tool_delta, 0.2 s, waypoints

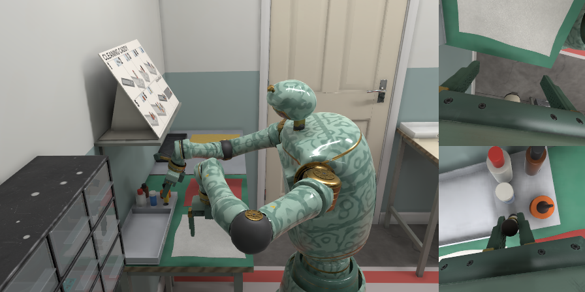R -238 703 1203, -42 91 3, 4 -2 100, 21. L -40 663 886, 0 100 0, 100 0 -3, 110. Base. Camera 788, -1 39 92, 100 3 0

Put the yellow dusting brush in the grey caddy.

R501499504501501500495 L500500500500500500500 B500500500
